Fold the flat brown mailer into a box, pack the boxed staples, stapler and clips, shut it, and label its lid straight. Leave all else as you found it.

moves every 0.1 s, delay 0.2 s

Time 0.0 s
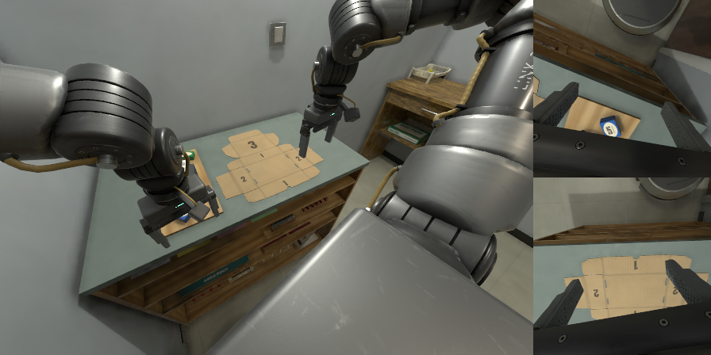C545 R537581360500600500423500436110e591493334 L457595301500600500423500436110e411504264 E460545

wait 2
R501500500
R503500501500500501500
R505500502500500503500
R507501502500500504500
R509502503500500504500e515508495
R510503503499500505500e516509494
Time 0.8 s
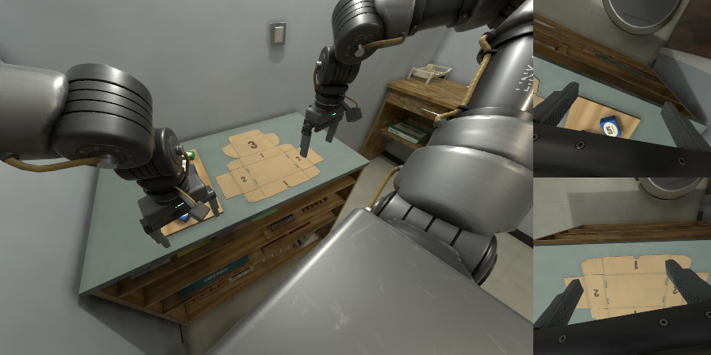C545 R539581361497600500423498436110e596496333 L457595301500600500423500436110e411504264 E460545

R510504503499500506500e520513494
R510506503499499507500e523518494
R511508503499498507500e524521495
R510510502499498508500e525525495
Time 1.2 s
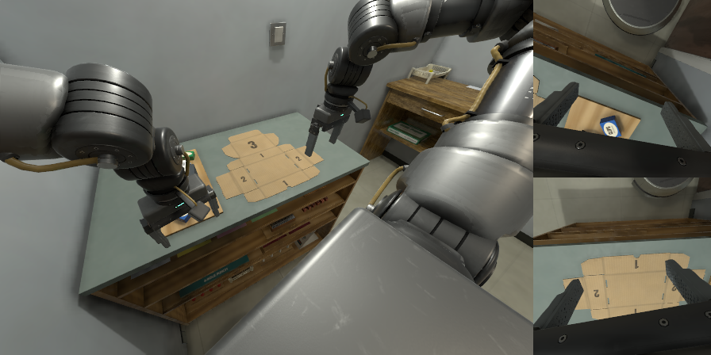C545 R542582362491600499424492436110e601499331 L457595301500600500423500436110e411504264 E460545

R507512502499497509500e525529496
R504515501499496510500e524533497
R500517500499494511500
R496519499499493512500
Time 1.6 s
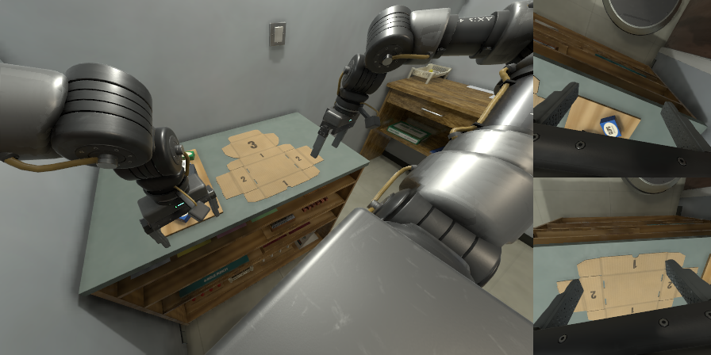C545 R546586363479598497428482434110e611510329 L457595301500600500423500436110e411504264 E460545

R491521499499491512500e514541505
R485521498499489512500e510544509
R479521498500487512500e505545512
R473521497501486512500e498545515
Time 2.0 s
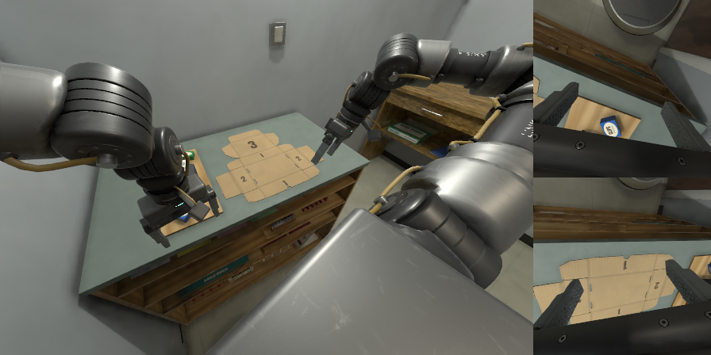C545 R544595363461592491441468426110e620530331 L457595301500600500423500436110e411504264 E460545

R467520495501484512500e492543519
R463517494502482511500e486537522
R459514494504481511500e480534524
R456511493505480510500e476532525
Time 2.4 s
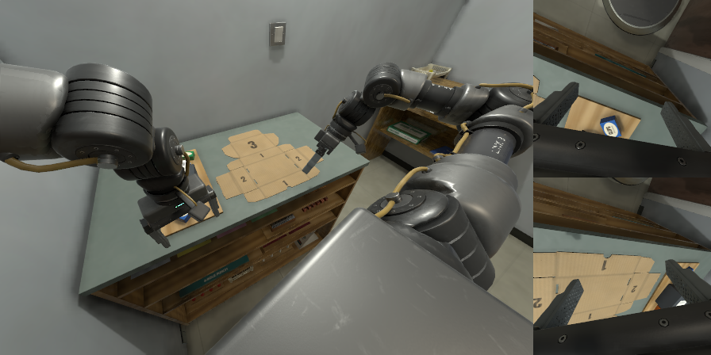C545 R534602362450585483461461417110e619544336 L457595301500600500423500436110e411504264 E460545

R453507491506478510500e470524527 Le500500500
R452503491508477509500e466514529
R454501490509477507500e463507528
R457499490510476505500e459501528
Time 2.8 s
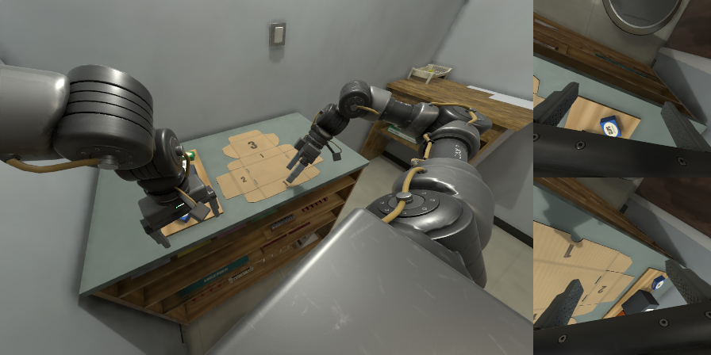C545 R516608359444578473494463407110e608557346 L457595301500600500423500436110e411504264 E460545

R461498490511476503500e458493525
R467498491511478501500e459488523
R475499493512479499500e463481519
R482499495512480497500e464478515
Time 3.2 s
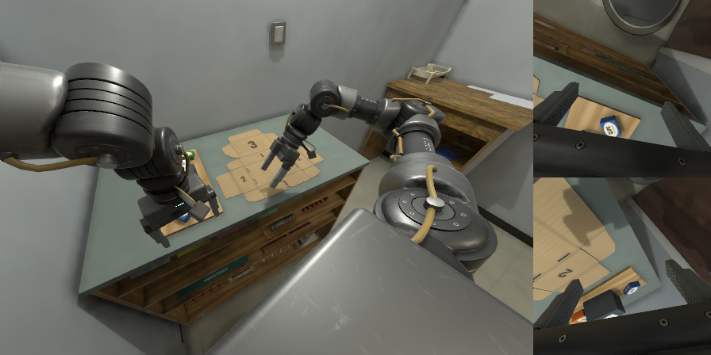C545 R498607355449578465528477407110e592557358 L457595301500600500423500436110e411503264 E460545

R489499499513482496500e468474510
R494498502512484494500e471470508
R499498506512485493500e473468505
R503497509512487492500e477466502
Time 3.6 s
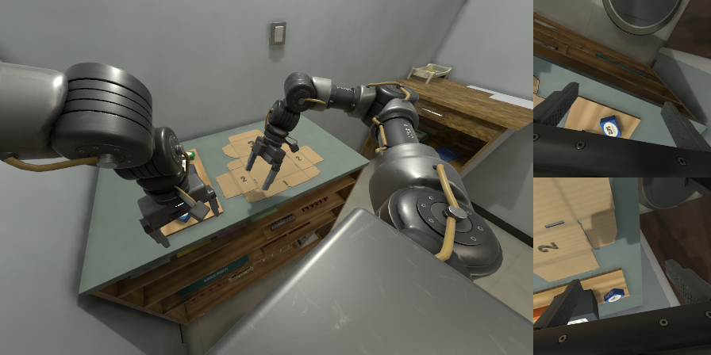C545 R490607353462586466554491416110e577549364 L457595301500600500423500436110e411504264 E460545

R506495511512488492500e481468500
R508493513512489492500e482468498
R510492514511491492500e484469496
R511491515511492492500e486469494
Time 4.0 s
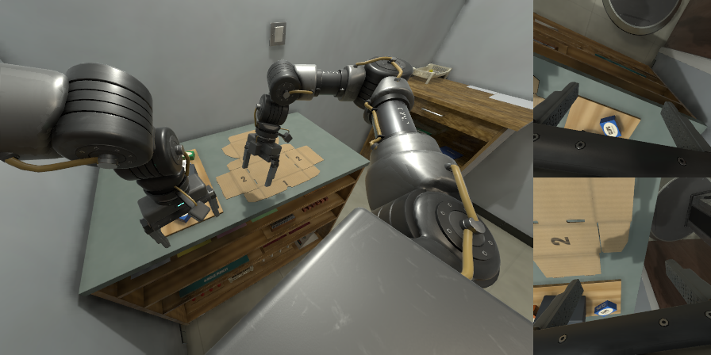C545 R491606356477594475569498427110e568535365 L457595301500600500423500436110e411504264 E460545

R511490515510494493500e489472493
R511489514509495493500e490475493
R510489513507496494500e492479494
R509491512506496495500e493481494
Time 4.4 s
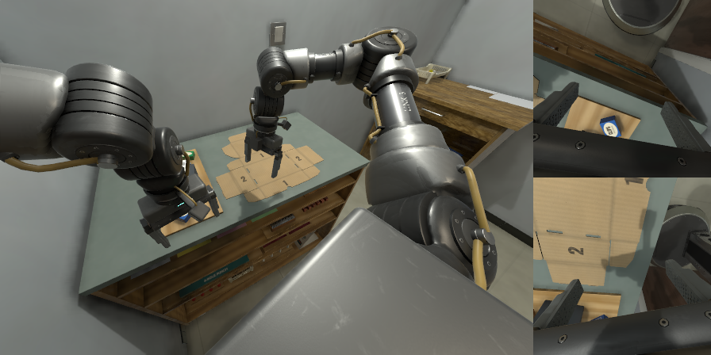C545 R495602362490599488577500436110e562523363 L457595301500600500423500436110e411504264 E460545

R508492510505497496500e495484494
R507493507504498496500e496488495
R505495505503499497500e497492497
R503497503
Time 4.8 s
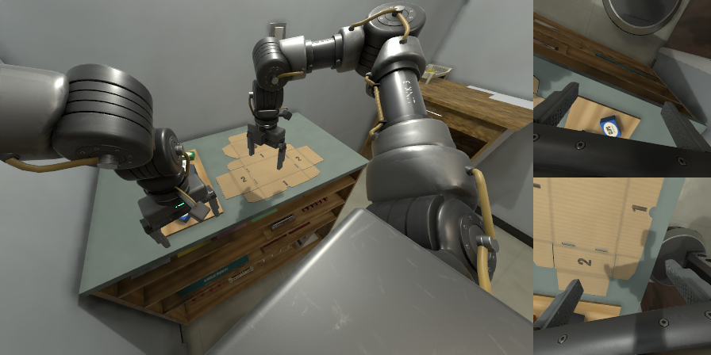C545 R499598368497600497580500440110e560515361 L457595301500600500423500436110e411504264 E460545

hold
hold
hold
B500500498
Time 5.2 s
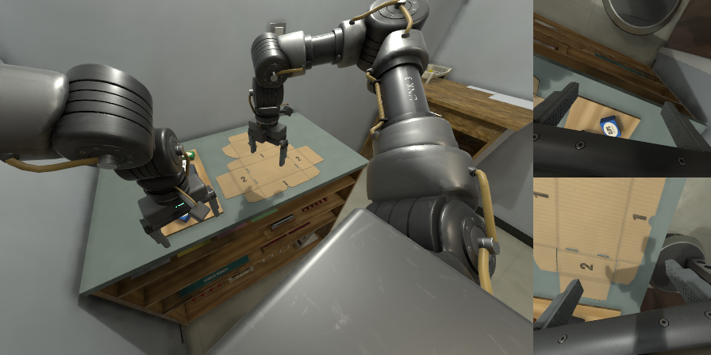C545 R500597369500600500581500441110e559513360 L457595301500600500423500436110e411504264 E460545

B500500492
B500500483
B500500474
R502500500 B500500466
B500500458
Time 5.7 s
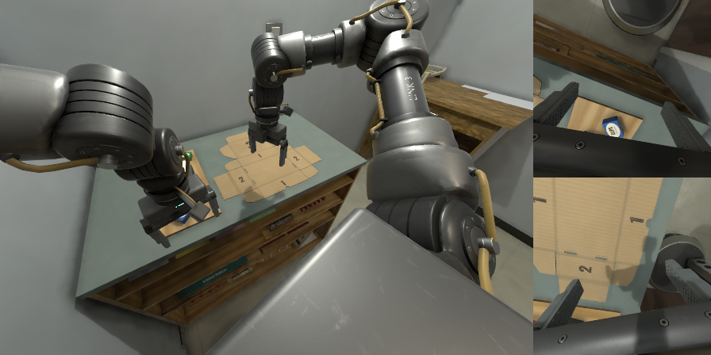C545 R500597369500600500581500441110e559513360 L457595301500600500423500436110e412504264 E460545

L501500500 B500500450
R501499500 B500500443
B500500437
R502500500 L501499500 B500500432
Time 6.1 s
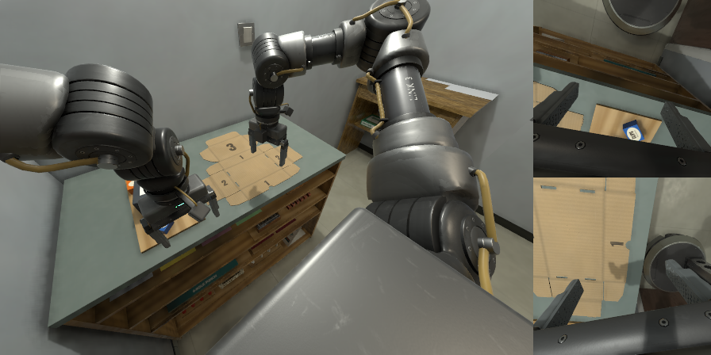C545 R500597369500600500581500441110e559513360 L457595301500600500423500436110e412504264 E460545

B500500427
B500500422
B500500419
B500500418
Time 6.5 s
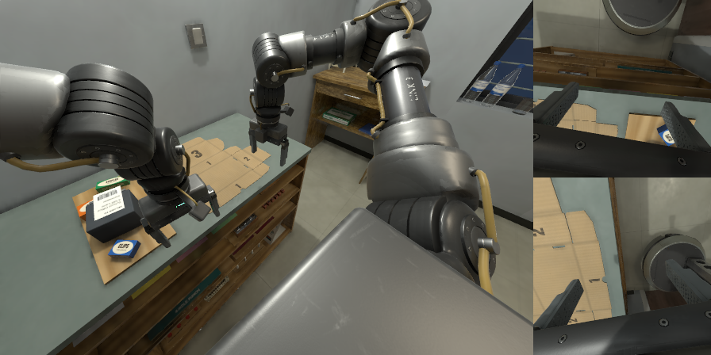C545 R501597369500600499581500441110e560513360 L457595301500600500423500436110e412504264 E460545

B500500416
B500500416
B500500417
B500500418
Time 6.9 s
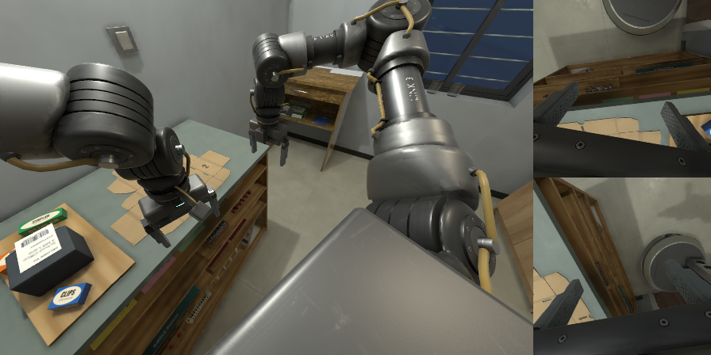C545 R501597369500600499581500441110e560513360 L457595301500600500423500436110e412504264 E460545

B500500421
B500500424
B500500429
B500500434
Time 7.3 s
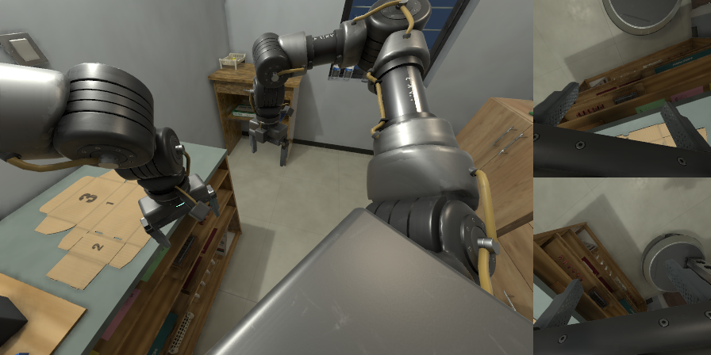C545 R501597369500600499581500441110e560513360 L457595301500600500423500436110e412504264 E460545

B500500440
B500500446
B500500454
B500500462
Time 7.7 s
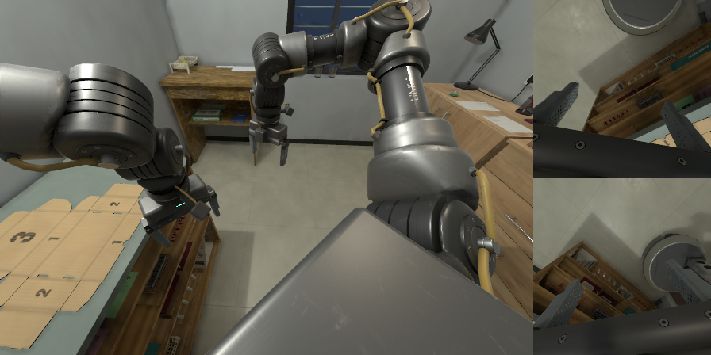C545 R501597369500600499581500441110e562513359 L457595301500600500423500436110e412504266 E460545

R498499499 L499500499 B500500470
B500500478
B500500487
R498500500 L499500499 B502500495
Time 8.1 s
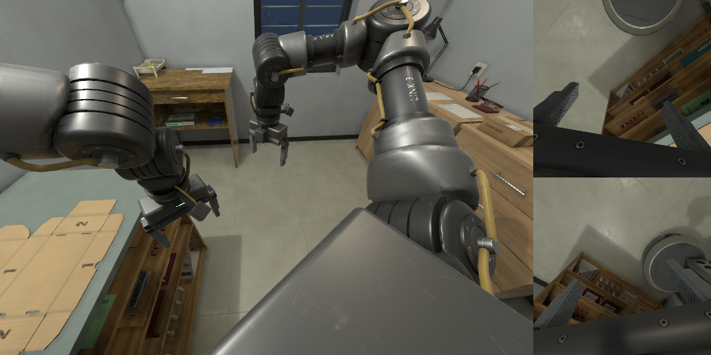C545 R501597369500600499581500441110e559513360 L457595301500600500423500436110e411504264 E460545

B509500500
B522500501
B535500501
B547500500
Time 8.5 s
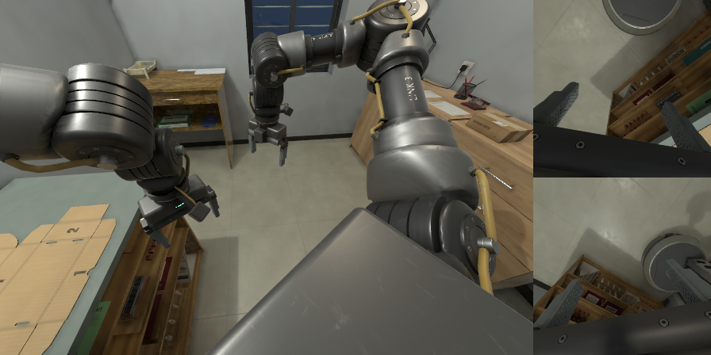C545 R500597369500600500581500441110e557513362 L457595301500600500423500436110e409504266 E460545

L497502504 B556500500
B561500500
B563500501
B562500501
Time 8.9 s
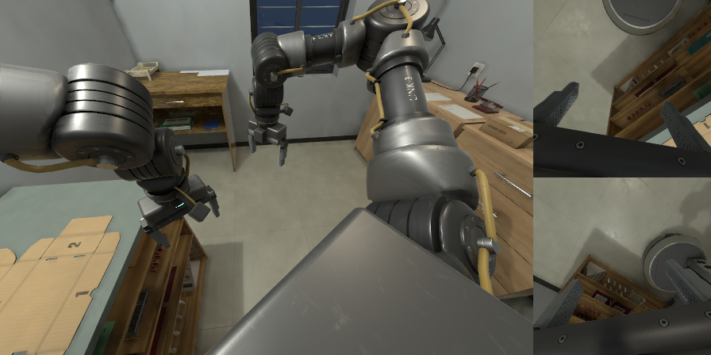C545 R500597369500600500581500441110e559513360 L457595301500600500423500436110e411504264 E460545

B557500500
B549500500
B538500500
B525500500
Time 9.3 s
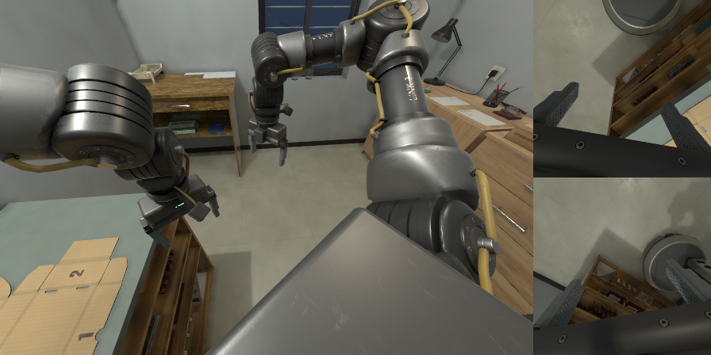C545 R500597369500600499581500441110e559513359 L457595301500600500423500436110e412504264 E460545

B511500501
B502500506
B499500515
B499500528
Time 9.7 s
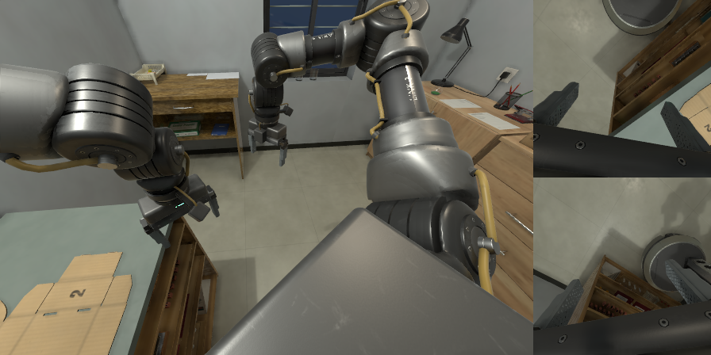C546 R500597369500600499581499441110e560513359 L457595301500600500423500436110e412504263 E460545

B500500540
R496501501 L496501501 B500500551
B500500560
R499499498501499500500 B500500567
